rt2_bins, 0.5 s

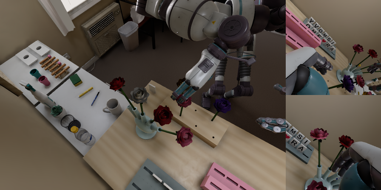R 621 -468 276, -1 -32 -95, 78 -60 19, 76, tips 21 9 153, 30 105 154, 5 106 154. L 641 -158 248, -50 -86 -15, -84 43 34, 119, tips 21 14 152, 30 -130 154, 6 -130 154. Base. Camera 966 -538 807, -51 -16 -84, -12 99 -11

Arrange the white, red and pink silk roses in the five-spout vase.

0 128 127 109 130 127 128 92 128 128 128 128 128 128 128 128 128 128 128 128 128 128 128 0 128 128 128 128 128 128 128 128 128 128 128 128
